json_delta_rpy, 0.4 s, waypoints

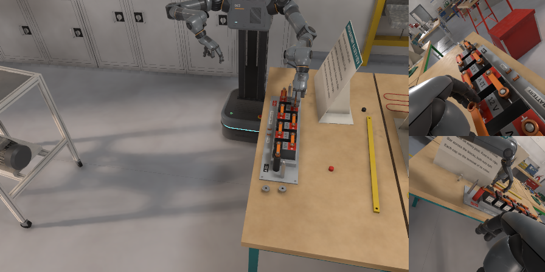R 559 -120 202, 0 0 -100, 35 94 0, 96, tips 17 -13 122, 29 106 123, 6 107 124, -13 40 66. L 766 370 131, -1 0 -100, -100 -6 1, 79, tips 17 -1 124, 28 -95 125, 6 -99 125, -14 -43 57. Base. Camera 2233 388 1229, -69 -25 -68, -28 96 -7

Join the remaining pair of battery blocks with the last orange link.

{"right": {"position": {"x": -0.1, "y": 0.0, "z": 0.1}, "thumb": {"thumb_x": 0.2, "thumb_y": 0.5, "thumb_z": 0.3}, "index": {"index_x": 0.0, "index_y": 0.1, "index_z": -0.3}, "middle": {"middle_x": 0.0, "middle_y": 0.3, "middle_z": 0.3}, "ring": {"ring_x": -0.2, "ring_y": 0.1, "ring_z": -0.6}}, "left": {"position": {"x": -1.1, "y": -0.6, "z": -4.1}, "rotation": {"roll": 2.1, "pitch": -0.9, "yaw": -2.0}, "grip": 0.67, "thumb": {"thumb_x": 0.7, "thumb_y": -16.2, "thumb_z": 0.8}, "index": {"index_x": -1.0, "index_y": 10.1, "index_z": 1.0}, "middle": {"middle_x": 0.0, "middle_y": 6.4, "middle_z": 0.9}, "ring": {"ring_x": 0.1, "ring_y": -0.1, "ring_z": 0.0}}}
